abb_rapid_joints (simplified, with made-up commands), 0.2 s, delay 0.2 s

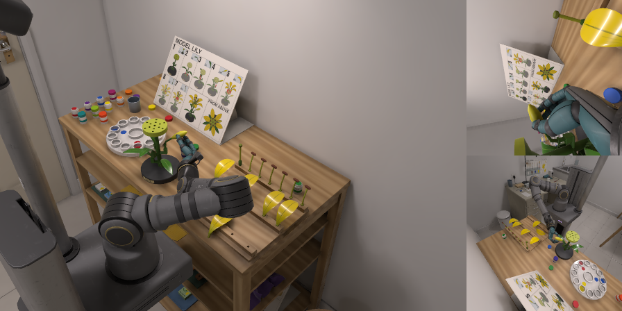R joints 47 73 57 132 123 44 -73, 431 259 156, 13 88 46, 76 20 -61, 14, tips 13 28 105, 19 56 107, 4 52 106. Torso joints 592. Base. Camera -238 -669 1022, 54 55 -64, 71 -70 0
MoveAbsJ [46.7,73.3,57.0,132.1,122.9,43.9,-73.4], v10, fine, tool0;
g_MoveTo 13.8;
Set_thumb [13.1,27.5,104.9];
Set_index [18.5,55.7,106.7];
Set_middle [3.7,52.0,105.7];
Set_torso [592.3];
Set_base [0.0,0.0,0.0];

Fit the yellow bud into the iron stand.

MoveAbsJ [46.0,74.6,55.6,131.1,121.6,44.4,-73.4], v30, fine, tool0;
g_MoveTo 0.5;
Set_thumb [12.8,34.5,103.1];
Set_index [18.1,51.8,105.9];
Set_middle [3.8,50.0,105.0];
Set_base [0.0,-0.2,0.0];
